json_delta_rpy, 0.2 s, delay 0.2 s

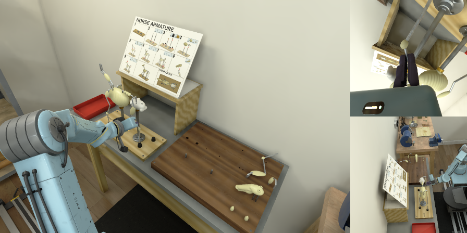R 511 388 120, 93 2 -35, -26 72 -65, 4. Base. Camera 65 -161 714, 64 47 -61, 62 -78 6

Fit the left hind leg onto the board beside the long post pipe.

{"arm": {"position": {"x": 0.1, "y": 0.1, "z": -4.0}, "grip": 0.00}}
